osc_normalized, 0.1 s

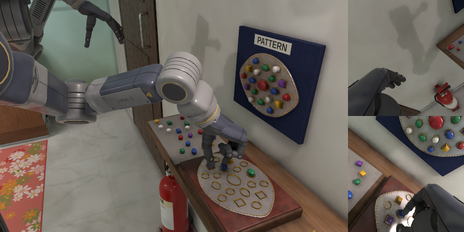R 481 -207 58, -8 0 -100, 100 1 -8, 9, tips 15 29 124, 15 64 126, 6 43 74, -9 40 66, -21 39 59. L 333 341 232, 0 0 -100, -100 0 0, 96, tips 15 12 123, 21 -106 124, 4 -106 125, -13 -107 122, -28 -104 102. Base. Camera 227 -611 424, 31 83 -47, 93 -37 -4

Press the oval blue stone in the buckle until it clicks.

[-0.002, -0.003, -0.025, 0.000, 0.000, 0.000, 0.81, 0.000, 0.000, 0.000, 0.000, 0.000, 0.000, 0.000, 0.000, 0.000, 0.000, 0.000, 0.000, 0.000, 0.000, 0.000, 0.000, 0.000, 0.000, 0.000, 0.000, 0.000, -1.00, 0.000, 0.000, 0.000, 0.000, 0.000, 0.000, 0.000, 0.000, 0.000, 0.000, 0.000, 0.000, 0.000, 0.000, 0.000, 0.000, 0.000, 0.000]
